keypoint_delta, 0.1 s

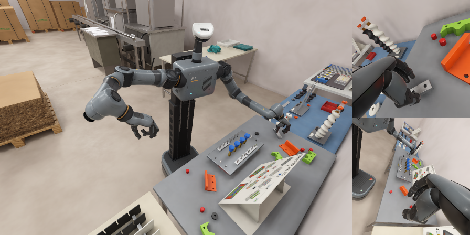R -121 487 510, 1 100 0, 96 -1 29, 33, tips 17 22 124, 26 71 125, 6 71 124, -13 40 67. L 836 850 956, -1 100 -1, -100 -1 -1, 37, tips 17 -19 123, 26 -74 125, 6 -72 124, -13 -41 66. Base. Camera 898, 1 61 79, 100 -2 0

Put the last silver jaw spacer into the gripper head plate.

R500500500504500502496500499t500500500i500500500m500500500r500500500 L497511502508499504491499495t500496500i500502500m500501500r500500500 B500500500
